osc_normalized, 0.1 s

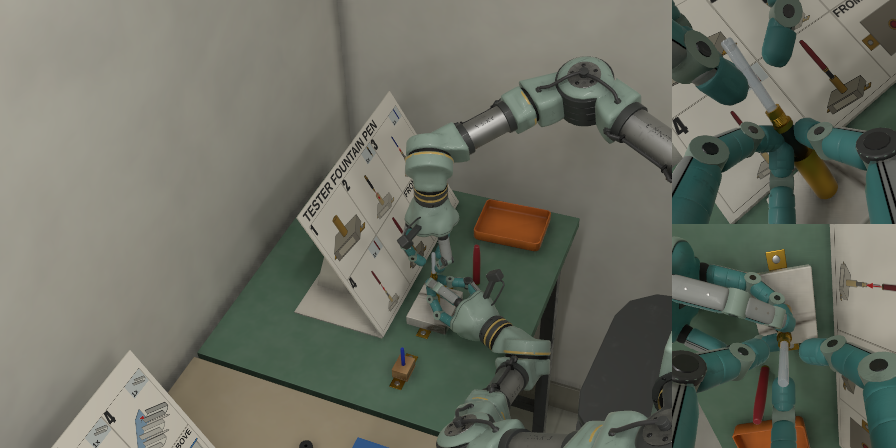R 570 -193 963, 0 0 -100, 82 -58 0, 25, tips 0 -21 146, 18 11 146, -18 10 147. L 568 -186 903, 92 -38 0, -38 -92 0, 4, tips 0 16 145, 5 -5 144, -4 -4 142. Base. Camera 15 921 2166, 42 -62 -66, -86 -49 -9

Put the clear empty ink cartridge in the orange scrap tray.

[0.000, 0.000, 0.000, 0.000, 0.000, 0.000, 0.72, 0.000, 0.021, 0.000, -0.022, -0.011, 0.000, 0.025, -0.012, 0.000, 0.000, 0.000, 0.000, 0.000, 0.000, 0.000, 0.63, 0.000, 0.000, 0.000, 0.000, 0.000, 0.000, 0.000, 0.000, 0.000, 0.000, 0.000, 0.000]
